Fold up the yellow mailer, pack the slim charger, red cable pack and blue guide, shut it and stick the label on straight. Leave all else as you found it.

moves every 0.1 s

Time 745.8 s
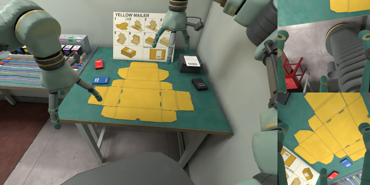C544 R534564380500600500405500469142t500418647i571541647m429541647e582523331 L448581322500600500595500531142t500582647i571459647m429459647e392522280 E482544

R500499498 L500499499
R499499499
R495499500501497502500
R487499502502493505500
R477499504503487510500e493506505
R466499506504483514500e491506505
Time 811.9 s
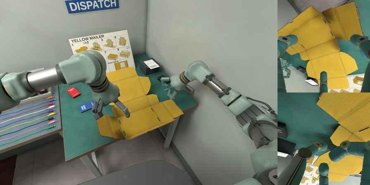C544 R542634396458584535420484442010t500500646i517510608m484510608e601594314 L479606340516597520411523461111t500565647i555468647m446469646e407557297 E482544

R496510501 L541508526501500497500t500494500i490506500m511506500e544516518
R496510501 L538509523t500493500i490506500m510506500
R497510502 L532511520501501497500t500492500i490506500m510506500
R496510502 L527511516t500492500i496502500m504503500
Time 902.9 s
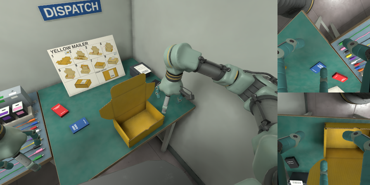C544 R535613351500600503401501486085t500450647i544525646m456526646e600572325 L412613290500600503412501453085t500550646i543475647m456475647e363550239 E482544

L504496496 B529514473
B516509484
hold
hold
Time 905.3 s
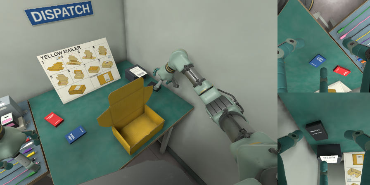C544 R532630412475588540403477491091t500446647i546527646m454527646e577595326 L411612291499600503412501453085t500550646i543475647m456475647e361550240 E482544

R480510559513503508500
R485505541
R491501522506501503500
hold
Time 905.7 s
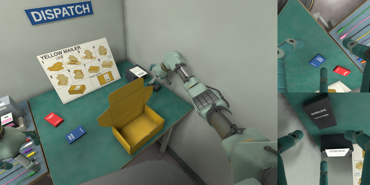C544 R527633427470582549405471491091t500446647i546527646m454527646e566592331 L412612290499600503412501453085t500550646i543475647m456475647e361550240 E482544

hold
hold
hold
hold
hold
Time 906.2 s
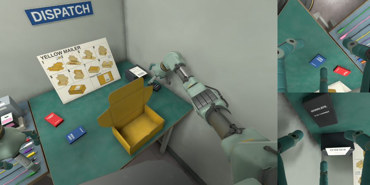C544 R527632428470581551405471490091t500446647i546527646m454527646e566592331 L411612291499600503412501453085t500550646i543475647m456475647e361550240 E482544

R501513500
R501526501500499500500
R502535501
R501532501
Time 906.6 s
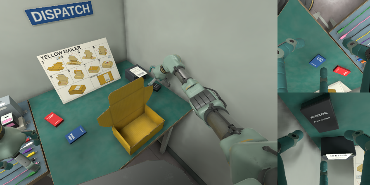C544 R527639429469581550405470490091t500446647i546527646m454527646e564593331 L412612291499600503412501453085t500550646i543475647m456475647e361550240 E482544

R501526500501499500500
R500521499
R501514498
R501508498500500500500
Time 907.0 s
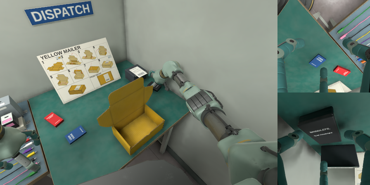C544 R527647429469581550405471489091t500446647i546527646m454527646e561594331 L412612290499600503412501453085t500550646i543475647m456475647e361550240 E482544

hold
R500500498
hold
hold
hold
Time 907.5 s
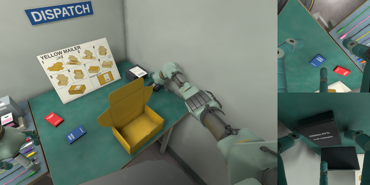C544 R527648429469581550405471489091t500446647i546527646m454527646e560594331 L412612290499600503412501453085t500550646i543475647m456475647e361550240 E482544

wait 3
R501498497
hold
R501498497
hold
hold
R501499497t500509500i492496500m508495500
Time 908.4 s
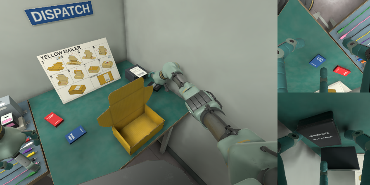C544 R527648429469581550405471489091t500446647i546527646m454527646e561594330 L412612290499600503412501453085t500550646i543475647m456475647e361550240 E482544

R502500496t500512500i489494500m511494500
R502500495t500512500i489494500m511494500
Rt500512500i490494500m510494500
R501499496t500502500i498498500m502499500
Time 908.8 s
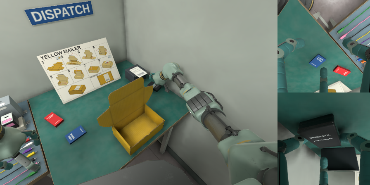C544 R527648428469581550405471489065t500459647i536523647m467519646e562595330 L412612290499600503412501453085t500550646i543475647m456475647e361550240 E482544

Rt500505499i493494499m506496499
Rt500509497i487489496m510494497
R501498498t500511497i486489495m511493496
R501496498t500514497i483487495m512493497
